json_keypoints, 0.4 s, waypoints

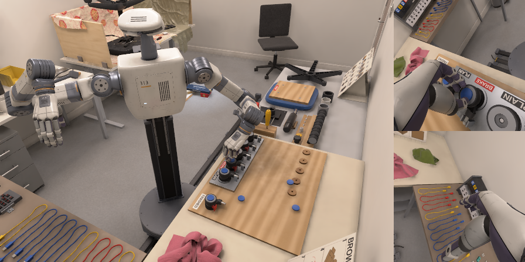R 379 -365 416, 0 0 -100, 100 0 0, 96, tips 15 -12 123, 21 106 124, 4 106 125, -13 107 122, -28 104 102. L 330 288 95, 0 0 -100, -29 96 0, 18, tips 15 -31 125, 24 -64 125, 6 -64 126, -10 -41 66, -21 -39 59. Base. Camera 1268 -71 959, -80 17 -58, 25 97 -5
{"right": {"points": [379.5, -364.5, 536.5, 321.4, -364.5, 416.5, 437.4, -364.5, 416.4], "thumb": [14.9, -12.0, 123.1], "index": [21.1, 105.6, 124.2], "middle": [3.9, 106.3, 125.3], "ring": [-12.5, 106.7, 121.6], "little": [-28.1, 104.4, 102.2]}, "left": {"points": [329.7, 287.8, 215.3, 324.4, 306.7, 95.4, 335.4, 269.8, 95.3], "thumb": [15.2, -30.5, 124.7], "index": [24.0, -64.2, 125.3], "middle": [6.3, -63.6, 125.6], "ring": [-9.5, -40.6, 66.0], "little": [-21.4, -39.1, 59.4]}, "base": [0.0, 0.0, 0.000]}

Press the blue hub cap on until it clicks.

{"right": {"points": [379.6, -364.5, 536.4, 321.5, -364.5, 416.5, 437.5, -364.5, 416.4]}, "left": {"points": [329.8, 287.8, 213.2, 326.8, 299.0, 93.2, 333.2, 277.6, 93.2], "thumb": [15.3, -38.7, 124.8], "index": [24.0, -56.1, 125.3], "middle": [6.5, -53.5, 125.6], "ring": [-9.5, -40.6, 66.1], "little": [-21.3, -39.4, 59.3]}, "base": [-0.2, 0.2, 0.000]}
